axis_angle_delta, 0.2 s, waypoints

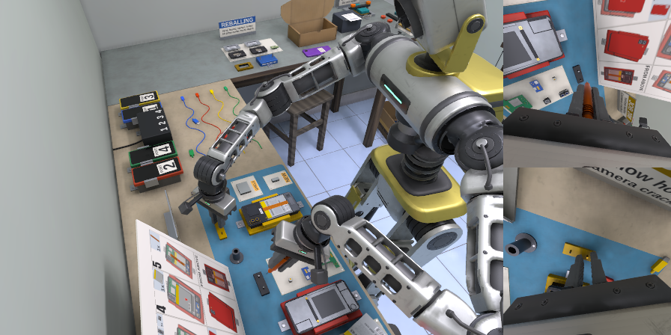R 528 -27 827, 0 0 -100, 66 -75 0, 14. L 415 195 934, 44 -12 -89, 84 -29 46, 14. Base. Camera 523 553 1615, -12 -69 -71, -98 20 -3

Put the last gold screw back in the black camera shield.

right position: 0.0 0.0 0.0; rotation: 0.95 0.30 -0.04 0.4; gripper: 1.1
left position: 0.0 0.0 0.0; gripper: 0.0
